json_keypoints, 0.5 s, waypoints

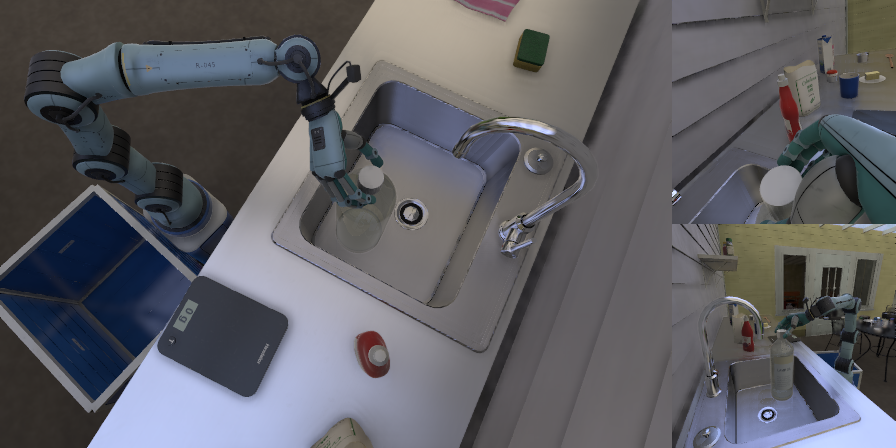R 537 -536 202, 30 -66 -69, -91 -42 0, 63, tips 18 15 148, 26 95 149, 5 96 149, -15 90 145, -32 109 129. Camera 250 -680 944, 22 18 -96, 65 -76 1
{"arm": {"points": [500.7, -457.7, 285.1, 574.6, -519.0, 202.0, 499.0, -553.9, 202.2], "thumb": [17.9, 14.7, 147.9], "index": [25.5, 95.4, 149.0], "middle": [5.2, 96.3, 148.7], "ring": [-14.7, 90.0, 144.8], "little": [-32.2, 109.1, 128.9]}}

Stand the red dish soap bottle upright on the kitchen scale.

{"arm": {"points": [462.7, -418.4, 332.6, 544.5, -485.1, 249.4, 428.3, -518.5, 249.8], "thumb": [18.0, -5.5, 148.0], "index": [25.3, 115.2, 149.3], "middle": [4.9, 116.3, 148.9], "ring": [-14.7, 116.2, 145.0], "little": [-33.1, 123.3, 121.9]}}
